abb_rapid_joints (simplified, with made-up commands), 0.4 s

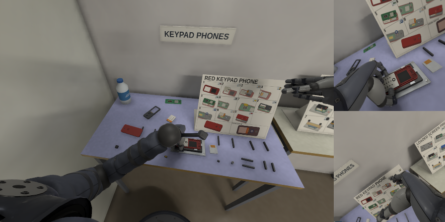R joints 40 51 -6 118 -114 78 -88, 558 -244 319, 33 83 -45, 86 -46 -23, 96, tips 15 -12 123, 21 106 124, 4 106 125, -13 107 122, -28 104 102. L joints 23 16 -44 124 5 -101 61, 452 42 25, 0 -21 -98, -99 -15 4, 22, tips 16 -21 107, 17 -72 108, 6 -44 65, -10 -42 58, -22 -41 53. Torso joints 638. Base. Head 17 45. Camera 128 23 552, 67 20 -71, 28 -96 0
T_ROB_R: MoveAbsJ [40.3,51.1,-6.1,117.7,-113.7,77.8,-87.6], v10, fine, tool0;
T_ROB_R: g_MoveTo 96.0;
T_ROB_R: Set_thumb [14.9,-12.0,123.1];
T_ROB_R: Set_index [21.1,105.6,124.2];
T_ROB_R: Set_middle [3.9,106.3,125.3];
T_ROB_R: Set_ring [-12.6,106.7,121.6];
T_ROB_R: Set_little [-28.2,104.3,102.2];
T_ROB_L: MoveAbsJ [22.7,15.8,-43.6,124.3,4.7,-100.5,61.2], v10, fine, tool0;
T_ROB_L: g_MoveTo 22.5;
T_ROB_L: Set_thumb [16.3,-20.8,106.7];
T_ROB_L: Set_index [16.6,-72.1,107.9];
T_ROB_L: Set_middle [6.3,-44.5,64.7];
T_ROB_L: Set_ring [-10.3,-41.6,58.0];
T_ROB_L: Set_little [-21.7,-41.0,52.5];
Set_torso [637.5];
Set_base [0.0,0.0,0.0];
Set_head [16.5,45.4];

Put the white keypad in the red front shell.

T_ROB_L: g_MoveTo 28.0;
T_ROB_L: Set_thumb [16.2,-16.6,106.7];
T_ROB_L: Set_index [15.6,-76.3,107.8];
T_ROB_L: Set_middle [6.3,-43.5,67.7];
T_ROB_L: Set_ring [-10.3,-41.6,60.0];
T_ROB_L: Set_little [-21.7,-41.0,54.5];
